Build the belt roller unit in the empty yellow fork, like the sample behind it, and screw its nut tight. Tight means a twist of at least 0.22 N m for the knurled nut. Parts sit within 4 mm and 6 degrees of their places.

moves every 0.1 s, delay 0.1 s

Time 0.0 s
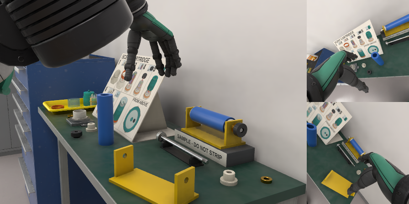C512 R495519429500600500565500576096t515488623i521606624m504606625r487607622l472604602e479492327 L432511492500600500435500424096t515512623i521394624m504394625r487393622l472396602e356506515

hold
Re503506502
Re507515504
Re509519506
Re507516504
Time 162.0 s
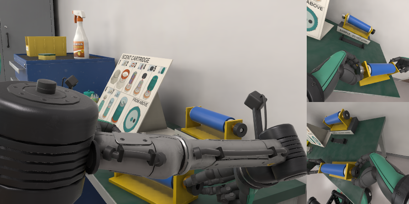C512 R521570397422544543562546564044t514517624i523575626m507576626r490541558l478540553e472521318 L475570441556549433431483430024t514475624i523436626m503436625r488442622l473440609e360556501

R499500500510500491500t501501500r500500502l501499503
R499500498510501491500r500500502
R499499498510501491500r500500502
R499499498509500491500r500500502l500500502
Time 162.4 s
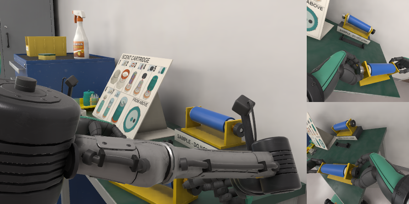C512 R520570398428548550567527569043t515517624i524575626m507576626r490540563l479539557e468523315 L475570441556549433431483430024t515475624i523436626m504436625r488442622l473440609e360556501

R498500499509500491500r500500502
R498500499513500487500
R497500497523500477500r500500501
R497500496533500469500
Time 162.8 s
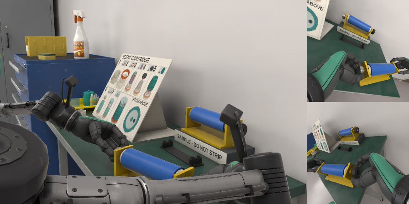C512 R520570398434550556569511571043t515518624i524575626m507576626r490540565l479539559e462532313 L475570441556549433431483430024t515475624i523436626m504436625r488442622l473440609e360555501

R496502496537500465500
R496503498538499464500e476559536
R496504498538499463500e487552549
R497504499535499465500e498542555
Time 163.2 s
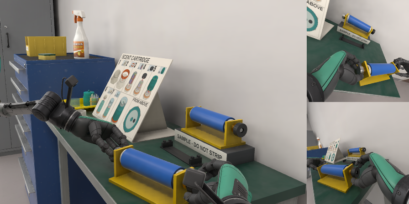C512 R520570397455544578561451563043t515518624i524575626m507576626r490540566l479539559e449557321 L475570441556549433431483430024t515475624i523436626m504436625r488442622l473440609e360556501

R498503500529500472500 Lt504471490
R498502501521499480500
R499501500511499490500
R500500500504499497500
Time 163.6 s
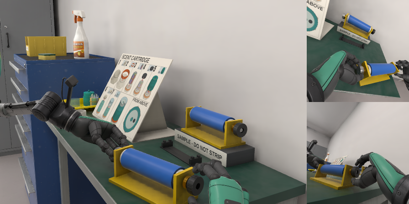C512 R520570397471522593529409530043t515518624i524575626m507576626r490540566l479539559e450569339 L475570441556549433431483430024t515475624i523436626m504436625r488442622l473440609e360556501

hold
hold
Rt500505500i500494500m499494500
R500499500499500500500
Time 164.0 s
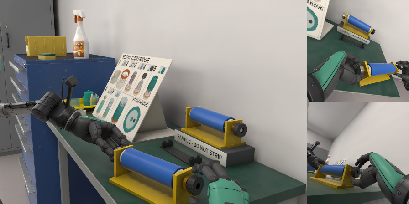C512 R520570397471517594524406524043t515518624i524575626m507576626r490540566l479539559e451569340 L475570441556549433431483430024t515475624i523436626m504436625r488442622l473440609e360556501

Rt500505500i500494500m500494500
R500500500499500501500t499500500i500493500m500493500
Ri500498500
R499500500498500502500t500506499i499496499m500496498
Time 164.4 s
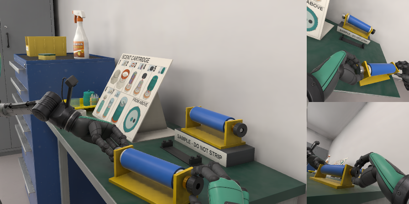C512 R520570397471518594524406525034t515520625i524569626m506569626r490540566l479539559e451569340 L475570441556549433431483430024t515475624i523436626m504436625r488442622l473440609e360556501

R499499500492500508500t502519496i498492497m500493496r500500498l500501498
R500498500484500516500t503529492i498486496m499488494r500500497l501500497 Lt504471490i497520493
R501497501474500525500t504531490i498484495m499485494e491482462
R502496501466500533500i498484495r500500497l501501497
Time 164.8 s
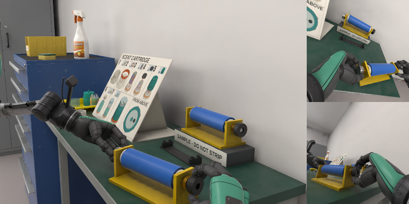C512 R520570397468525592534413535031t514522624i524568625m506568625r490540564l479539558e448568336 L475570441556549433431483430024t515474624i522436626m504436625r488442622l473440609e360556501

R503496502462501537500m500485494r500500497l500500498
R504496503462501538500l500500498e521445458
R504497504461501538500r500500497l500500498e533436468
R504498504462500536500e541433483
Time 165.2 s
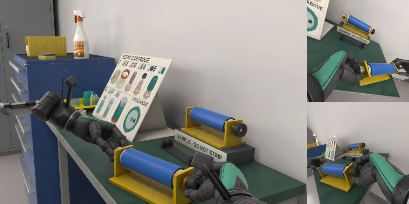C512 R520570397447548570567473569030t515523624i524568625m506567625r491540560l479539554e451553318 L475570441556549433431483430024t516474624i520435626m503436625r488442622l473440609e360555501

R503498503470501528500e536445496 Lt502472490i500522492
R503498502478500520500r499501498l500501498
R501499502483500516500
R501500502484500515500
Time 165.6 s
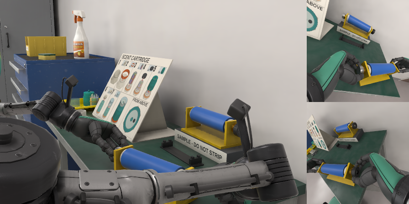C512 R520570398428548550567527569030t514523624i524568625m506568625r490541558l479540552e465530315 L475570441556549433431483430024t516474624i521435626m503436625r488442622l473440609e360555501

R502500501484500515500r500501499l500501499
R502499500484500516500
R502500501483500516500
R502501501482500517500r500501499l500501500
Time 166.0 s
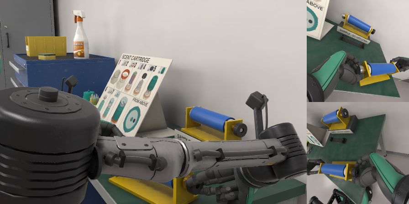C512 R520570398418541541558556560030t514523624i524568625m507568625r490542557l478541551e473524320 L475570441556549433431483430024t516474624i522435626m503436625r488442622l473440609e360555501

R502501502482500517500
R502501501481500518500
R502501501480499519500
R502500501485499514500 Lt501473490
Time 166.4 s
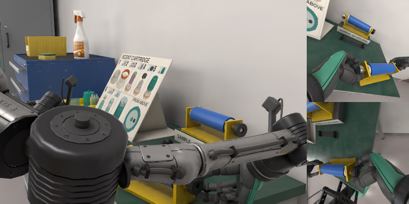C512 R521571398410529532541582541030t514523624i524568625m507568625r490543556l478542551e478532331 L475570441556549433431483430024t516474624i522435626m503436625r488442622l473440609e360555501

hold
hold
Rt505530490
hold
hold
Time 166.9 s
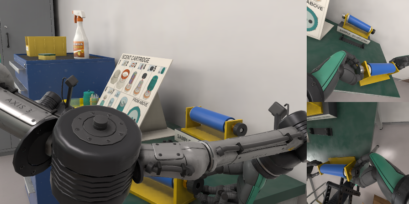C512 R521571398407524529533589533030t514523624i524568625m507568625r490543556l478542551e482534339 L475570441556549433431483430024t516474624i522435626m503436625r488442622l473440609e360555501

Re499506502
Re498510504
R500499500502500499500t503517496i499491498m499491497
R500498500503500497500t500502500i500499500m500499500
R500498499507500493500t500499500i500501500m500501500
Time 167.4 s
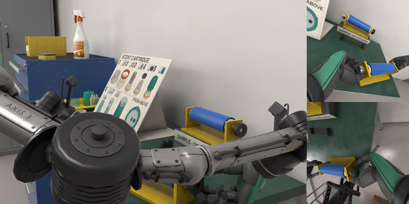C512 R521571398407524529533588533030t514523624i524568625m506568625r490543556l478542551e481536339 L475570441556549433431483430024t516474624i522435626m503436625r488442622l473440609e360556501

R499497499515500486500t500498500i500501500m500501500
R498497498521500480500t500498500i500501500m500501500
R498497498524500476500t500497500i500502500m500502500e477495462
R498497498526500475500t500495500i500506500m500506499r500498502l500499501
